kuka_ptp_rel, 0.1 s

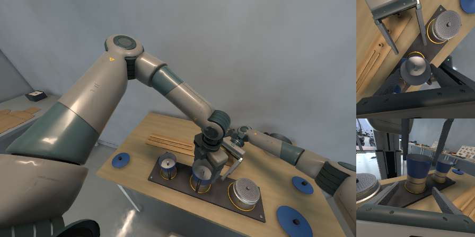R joints 66 30 -87 75 -40 90 -105, 481 -65 73, -74 57 -36, 61 79 -1, 114. L joints 110 10 -113 123 -83 63 -119, 419 -17 147, 0 0 -100, -73 -68 0, 98. Torso joints 755. Base. Camera 139 21 642, 75 21 -63, 26 -96 0

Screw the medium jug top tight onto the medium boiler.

R: PTP_REL {A1 2.41, A2 1.25, A3 -1.19, A4 0.02, A5 -1.16, A6 0.24, A7 2.41}
L: PTP_REL {A1 0.04, A2 0.02, A3 0.03, A4 0.01, A5 0.05, A6 0.02, A7 -0.02}
L: GRIP(88.2)
